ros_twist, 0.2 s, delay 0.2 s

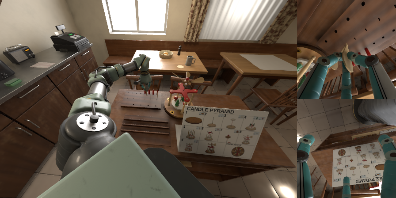R 402 -204 391, 0 0 -100, 0 100 0, 142, tips 0 -82 147, 71 41 147, -71 41 147. L 487 535 161, 7 -1 -100, -50 86 -5, 0, tips 0 10 147, 5 -4 146, -6 -5 146. Base. Head 48 44. Camera 81 62 667, 48 53 -70, 74 -67 0

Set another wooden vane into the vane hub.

right_twist: {linear: {x: 0.002, y: 0.000, z: -0.001}, angular: {x: 0.00, y: 0.00, z: 0.00}}
right_gripper: {position: 0.142}
right_thumb: {thumb_x: 0.000, thumb_y: 0.000, thumb_z: 0.000}
right_index: {index_x: 0.000, index_y: 0.000, index_z: 0.000}
right_middle: {middle_x: 0.000, middle_y: 0.000, middle_z: 0.000}
left_twist: {linear: {x: -0.007, y: -0.064, z: 0.078}, angular: {x: -0.10, y: -0.36, z: -0.57}}
left_gripper: {position: 0.000}
left_thumb: {thumb_x: 0.000, thumb_y: 0.000, thumb_z: 0.000}
left_index: {index_x: 0.000, index_y: 0.000, index_z: 0.000}
left_middle: {middle_x: 0.000, middle_y: 0.000, middle_z: 0.000}
cmd_vel: {linear: {x: 0.000, y: 0.000}, angular: {z: 0.00}}
head: {pan: 0.00, tilt: 0.00}
